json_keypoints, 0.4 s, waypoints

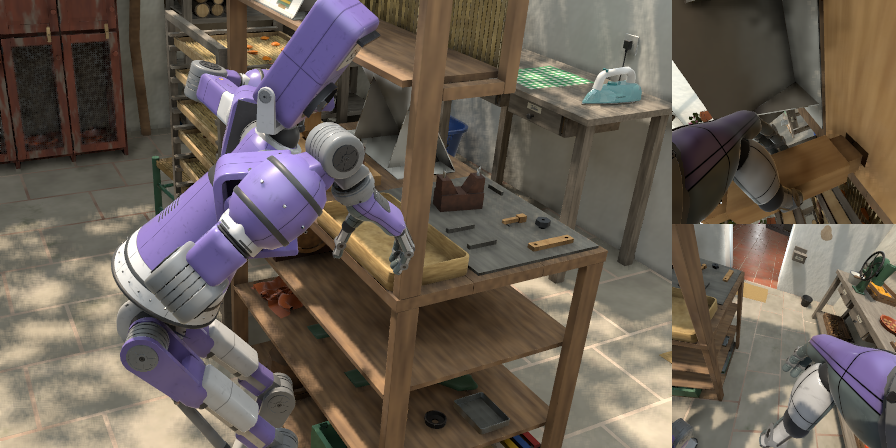R 239 -367 259, -18 18 -97, 98 5 -17, 80, tips 15 -1 124, 21 95 125, 4 94 125, -12 95 122. L 218 787 140, -29 89 -35, -95 -30 1, 49, tips 16 -15 124, 23 -79 126, 6 -79 125, -10 -44 56. Base. Camera 69 -1470 864, 9 89 -44, 100 -8 5
{"right": {"points": [260.6, -388.6, 374.5, 189.7, -369.2, 267.2, 288.3, -364.0, 249.8], "thumb": [15.1, -0.9, 124.5], "index": [20.8, 94.5, 125.4], "middle": [4.0, 94.2, 125.4], "ring": [-12.4, 95.4, 121.7]}, "left": {"points": [252.5, 679.9, 181.8, 185.3, 776.4, 140.0, 251.0, 797.3, 139.4], "thumb": [16.1, -15.0, 124.4], "index": [23.4, -79.1, 125.5], "middle": [6.5, -78.9, 125.1], "ring": [-10.2, -43.6, 55.6]}, "base": [0.0, 0.0, 0.000]}

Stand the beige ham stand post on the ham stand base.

{"right": {"points": [260.8, -388.8, 374.4, 189.7, -369.5, 267.2, 288.3, -364.3, 249.6], "thumb": [15.3, -0.9, 124.7], "index": [21.1, 94.7, 125.6], "middle": [4.0, 94.1, 125.4], "ring": [-12.5, 95.2, 121.7]}, "left": {"points": [252.6, 680.0, 174.3, 192.6, 779.0, 132.6, 244.0, 795.3, 132.4], "thumb": [17.2, -49.2, 115.4], "index": [22.4, -60.9, 122.4], "middle": [5.5, -61.8, 120.0], "ring": [-10.2, -43.7, 55.5]}}
